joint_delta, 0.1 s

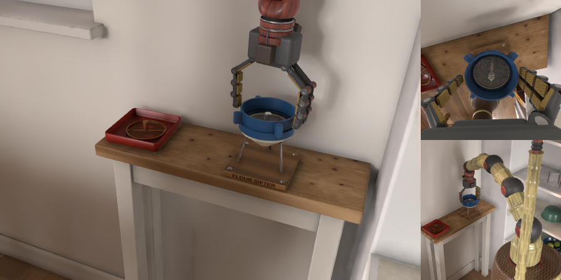R joints 33 54 15 51 0 60 169, 695 -427 128, 0 0 -100, -37 -93 0, 132. Torso joints 276. Camera -123 -457 538, 85 15 -50, 19 -98 3

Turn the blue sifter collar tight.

R501500498499500504499500
